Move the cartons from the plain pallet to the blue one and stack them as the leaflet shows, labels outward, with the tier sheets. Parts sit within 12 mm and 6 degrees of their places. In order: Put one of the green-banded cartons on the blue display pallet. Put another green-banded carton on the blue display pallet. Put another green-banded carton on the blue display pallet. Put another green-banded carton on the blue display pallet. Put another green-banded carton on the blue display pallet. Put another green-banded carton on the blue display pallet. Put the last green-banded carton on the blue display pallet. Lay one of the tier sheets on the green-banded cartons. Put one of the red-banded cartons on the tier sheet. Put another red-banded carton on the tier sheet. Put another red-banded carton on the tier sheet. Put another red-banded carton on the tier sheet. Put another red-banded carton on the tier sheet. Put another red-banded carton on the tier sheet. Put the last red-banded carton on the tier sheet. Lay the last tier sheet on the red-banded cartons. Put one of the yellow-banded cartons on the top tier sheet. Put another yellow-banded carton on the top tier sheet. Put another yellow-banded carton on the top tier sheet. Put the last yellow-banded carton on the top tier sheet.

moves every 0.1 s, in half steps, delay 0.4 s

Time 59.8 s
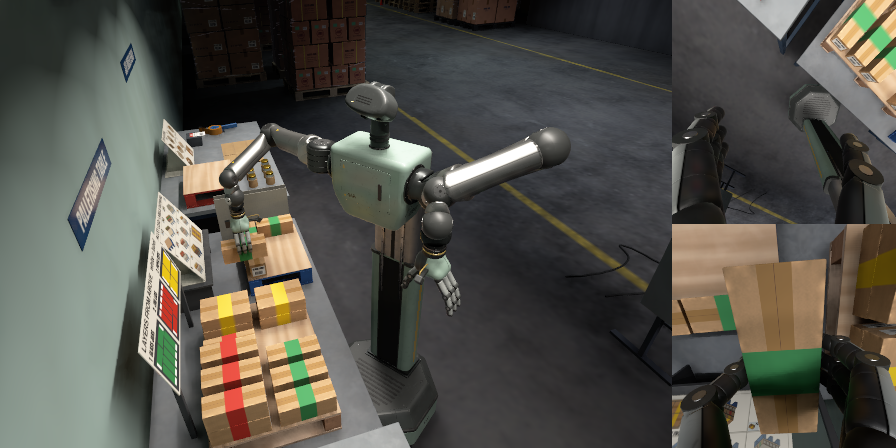C533 R390767629501600500528499404066t500457645i523541647m500541647r477541647e430666683 L554703468500600500423500563126t500576645i523426647m500426647r477426647e623607492

R551504620
R557504617
R562504614501500501500e591480522
R566506609e583478515
R564524597e549460506
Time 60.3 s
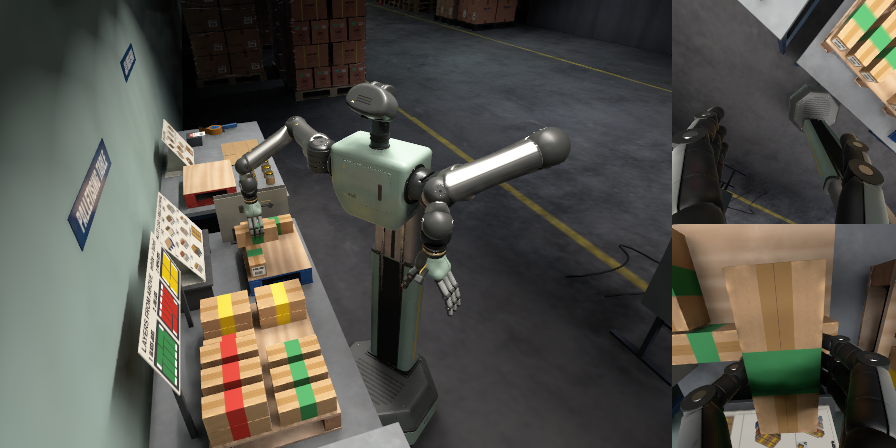C533 R400770663501600499529499404066t500457645i523541647m500541647r477541647e455664695 L553703468500600500422500563126t500576645i523426647m500426647r477426647e623607492

R557546583e500450497
R542574558e470482495
R520586529e470528498
R506578508
R503556503
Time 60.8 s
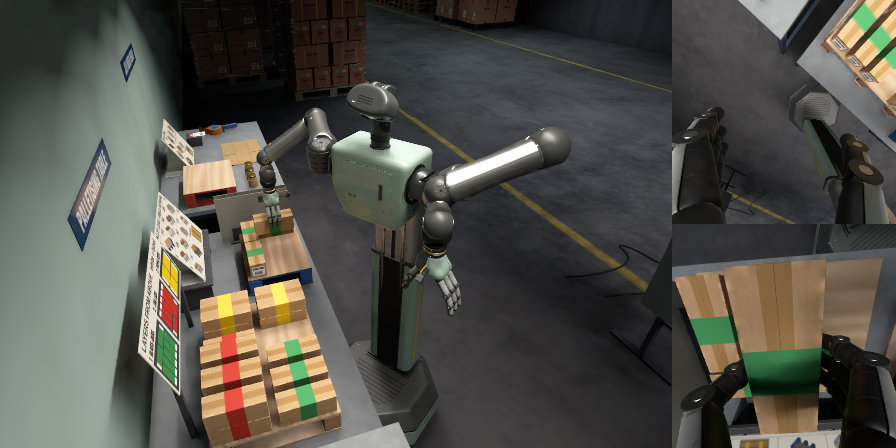C533 R416778691501600499529499404066t500457645i523541647m500541647r477541647e470655698 L554703469500600500422500563126t500576645i523426647m500426647r477426647e623608492

R503524500
R504504498
hold
hold
hold
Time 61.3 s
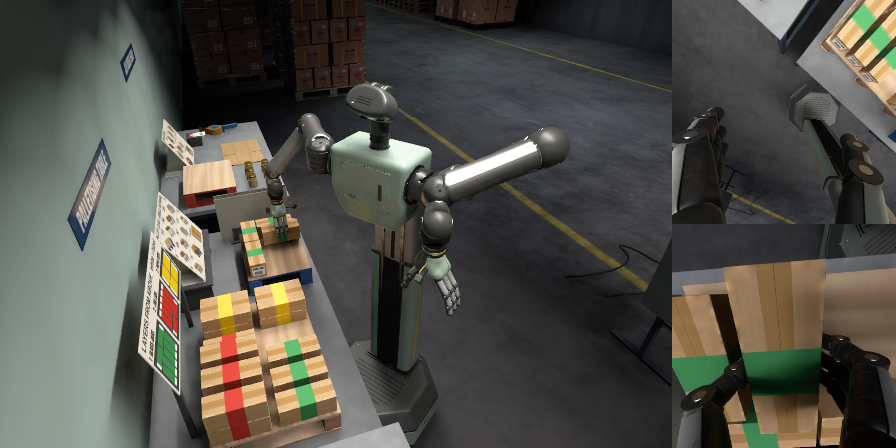C533 R419796695501600500529499404066t500457645i523541647m500541647r477541647e464664697 L553703469500600500423500563126t500576645i523426647m500426647r477426647e623608492

hold
R503494497
hold
hold
hold
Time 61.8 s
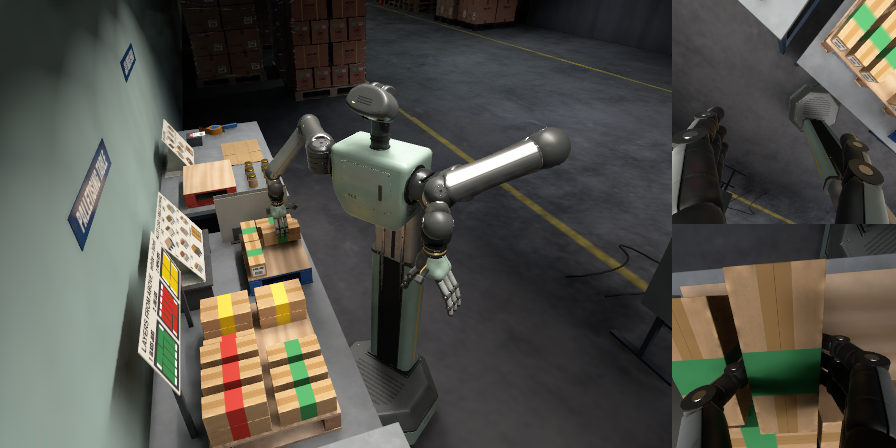C533 R419796695501600500529500404066t500457645i523541647m500541647r477541647e464664697 L554703469500600500422500563126t500576645i523426647m500426647r477426647e623608492

R496500499
R487508499
R481512497499498501500
R483512498
R493514499
R499514499
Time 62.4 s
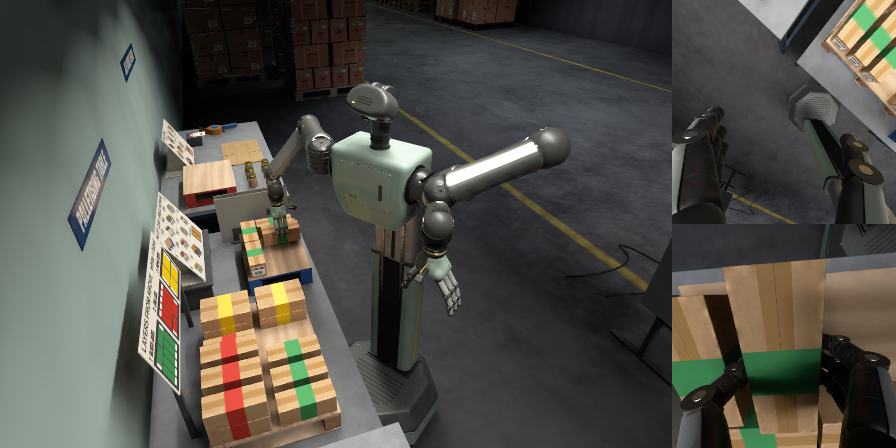C533 R418798695500600500529500404066t500457645i523541647m500541647r477541647e462665697 L554703469500600500423500563126t500576645i523426647m500426647r477426647e623608492

R503506500
hold
hold
R503500500500500500500
hold
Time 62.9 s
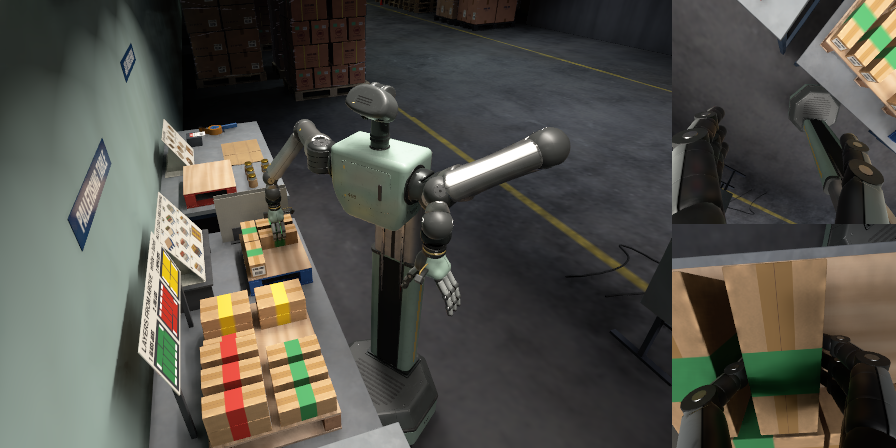C533 R415802695500600499530499405066t500457645i523541647m500541647r477541647e459669696 L554703468500600500423500563126t500576645i523426647m500426647r477426647e623608492

hold
R501494501500500500500
hold
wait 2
R501500499t500519497i500490499m500490499r500490499
Rt500508500i500496500m500496500r500496500
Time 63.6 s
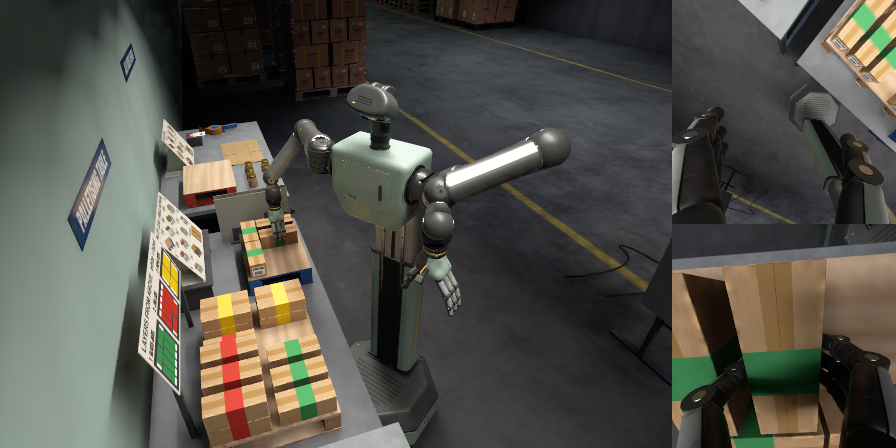C533 R415802695500600500530500405066t500457645i523541647m500541647r477541647e459669696 L554703468500600500423500563126t500576645i523426647m500426647r477426647e623608492

Rt500499500i500501500m500501500r500501500
hold
Ri500501500m500501500r500501500
Rt500499500i500501500m500501500r500501500
Rt500498500i500503500m500503500r500503500
Rt500495500i500505500m500505500r500505500
Ri500504500
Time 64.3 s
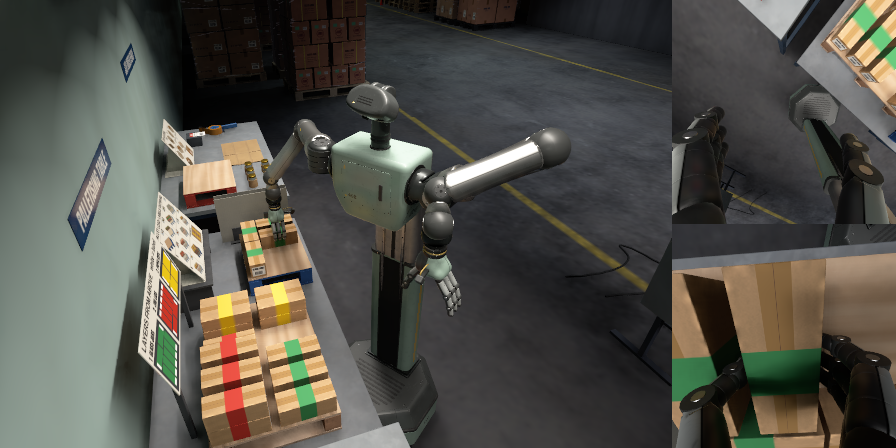C533 R415802695500600500530500405071t500454645i523543647m500543647r477543647e459669696 L554703468500600500423500563126t500576645i523426647m500426647r477426647e623608492

Rt500497500
R501498499t500499500
R501494499511500502500
R503486497526500507500
R504480496533500511500
R504478493535500512500
R504480493536500511500
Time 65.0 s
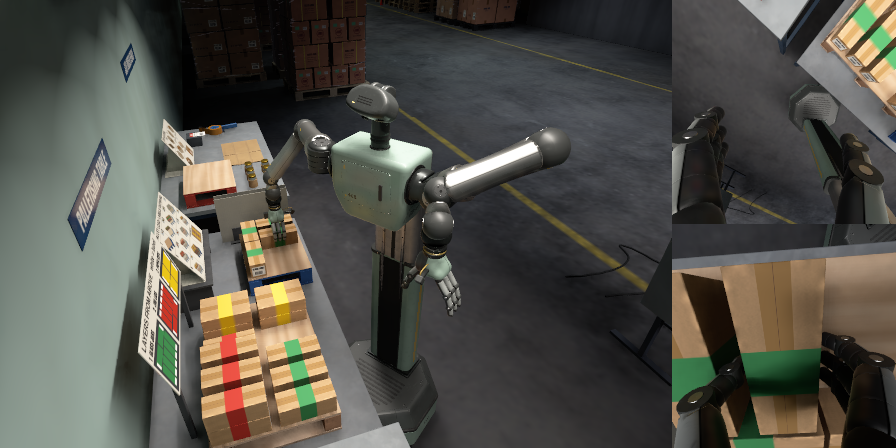C533 R415802695500600500530500405079t500451645i523547647m500547647r477547647e459669696 L554703468500600500423500563126t500576645i523426647m500426647r477426647e623608492

R504480493535500509500e483504495
R500486500523500507500
R498494509
R497498519
R495498527
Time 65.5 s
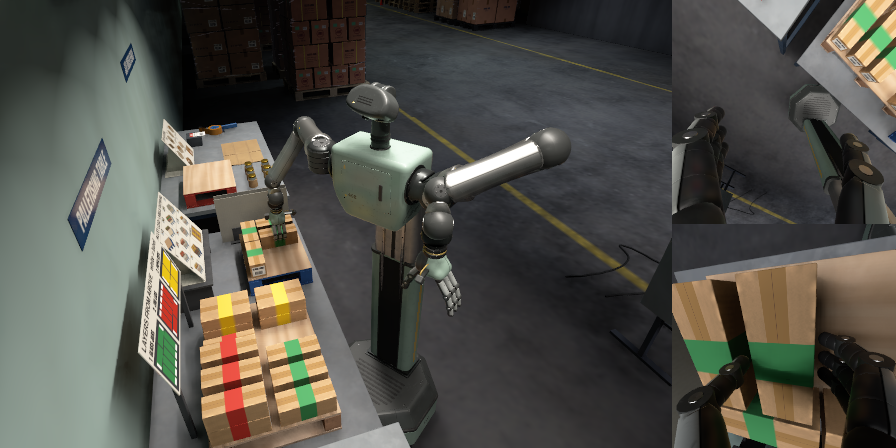C533 R416797694491595531528533410079t500451645i523547647m500547647r477547647e457666696 L554703468500600500423500563126t500576645i523426647m500426647r477426647e623608492

R493500529
R493500526m500498500
R495500517i500498500r500498500
R498500511501500501500
R500500506
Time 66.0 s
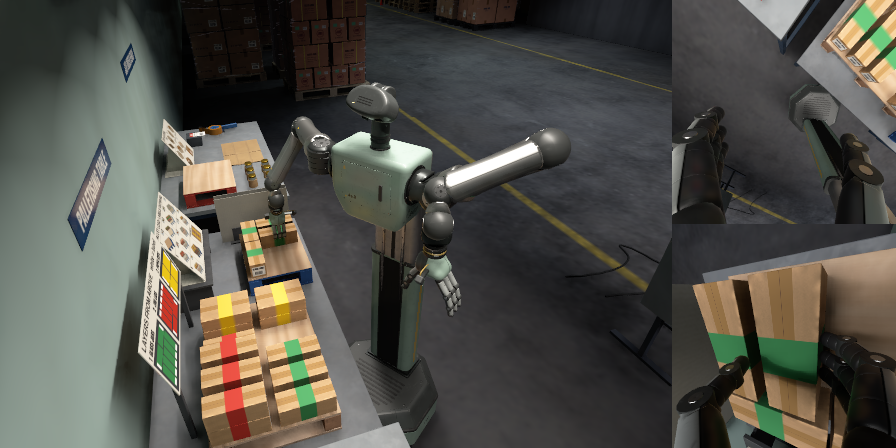C533 R414796698489592538527539412080t500451645i523549647m500549647r477549647e457666696 L554703468500600500423500563126t500576645i523426647m500426647r477426647e623608492

hold
Ri500498500m500498500
Rr500498500
R500498503m500497500
R503474497m500497500
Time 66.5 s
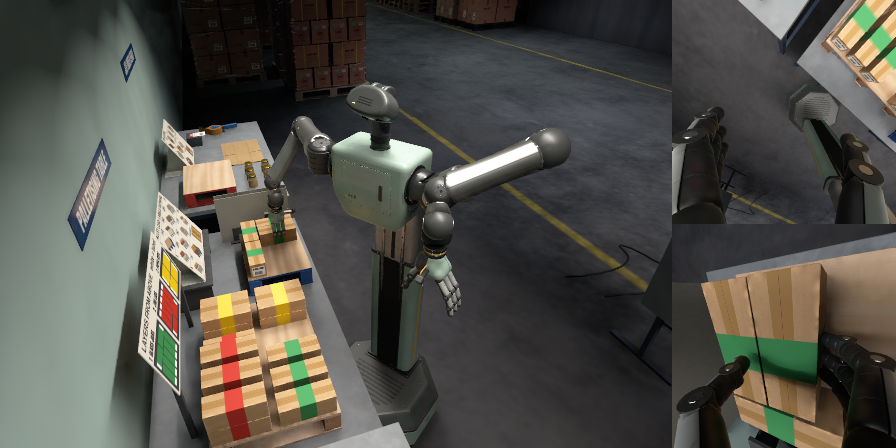C533 R413796701488592538527539412080t500451645i523548647m500548647r477548647e457665696 L554703468500600500423500563126t500576645i523426647m500426647r477426647e623608492

R502446486i500497500m500497499r500497499e520470507
R488434460499500499500i500499500r500499500
R469438430496500499500m500501500
R452458404496498499500i500501500r500502500e448500483
R443482393494498498500r500501500e425520476
R439492382494498498500e409528464
R446494380494500498500i500501500e404526455
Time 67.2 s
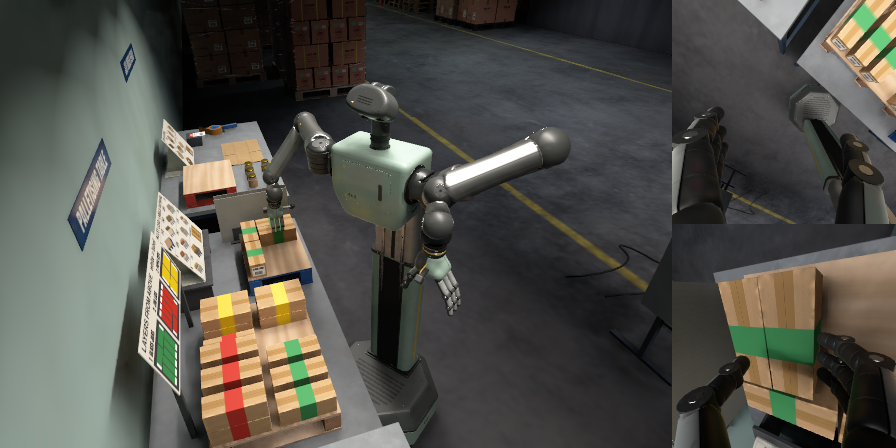C533 R412787697488592537527539412077t500451645i523546647m500545646r477546646e459660696 L554703469500600500423500563126t500576645i523426647m500426647r477426647e623608492

R452492377493500496500e405524448
R457490376493498496500e404512442
R469488379494498498500e405500429
R475490374493498496500
R482490372491498498500
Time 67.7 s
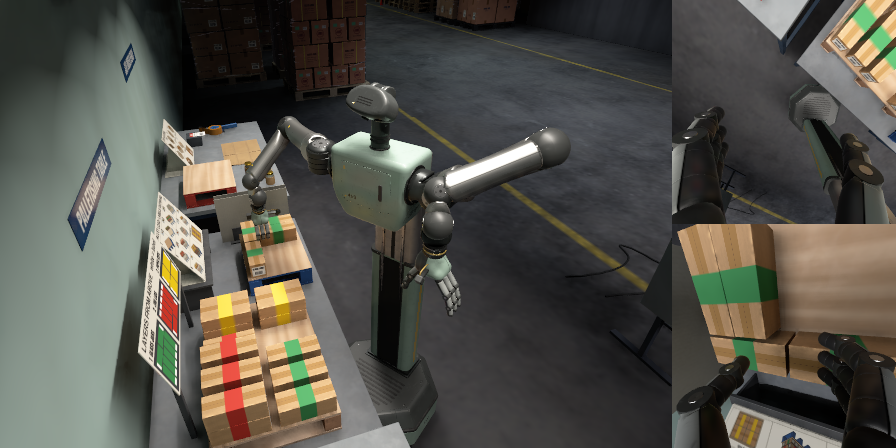C533 R398780668489594532529534411079t500450645i523547647m500547647r477547646e440664689 L554703468500600500423500563126t500576645i523426647m500426647r477426647e623608492

R490490373491498498500
R499490371491498498500
R508490373491498498500
R519490376491500498500
R529490374490500496500
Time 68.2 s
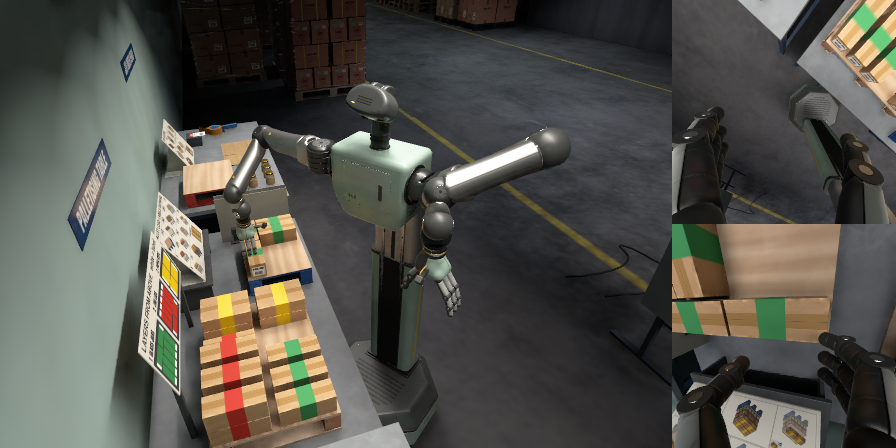C533 R389778630491596525531526409079t500451645i523547647m500547647r477547646e412666666 L554703468500600500423500563126t500576645i523426647m500426647r477426647e623608492

R539492377491498495500e458496406
R547494384493498496500e463492403
R555496383491498498500
R564502388491498498500
R569502395491498498500
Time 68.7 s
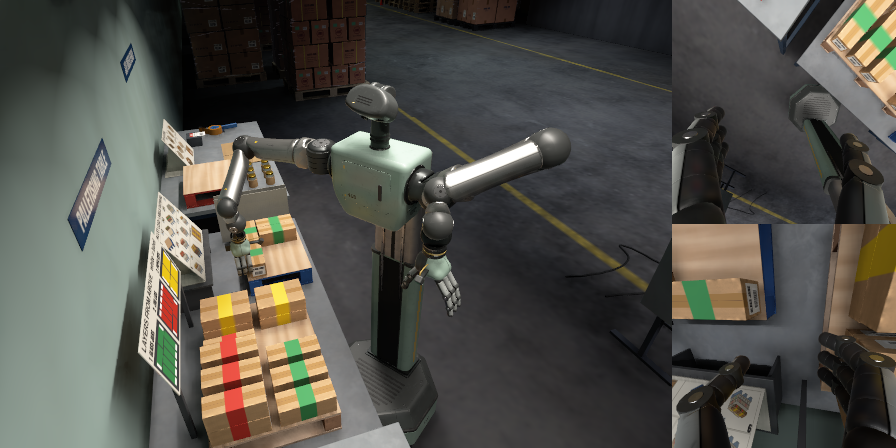C533 R393776595494598517533518407079t500451645i523547647m500547647r477547646e399667642 L554703468500600500422500563126t500576645i523426647m500426647r477426647e623608492

R576502399493498496500e491512401
R582502404493498496500e498510397
R587502408491498498500e507514396
R592504411491498498500e512518399
R597508415493498496500e519518397
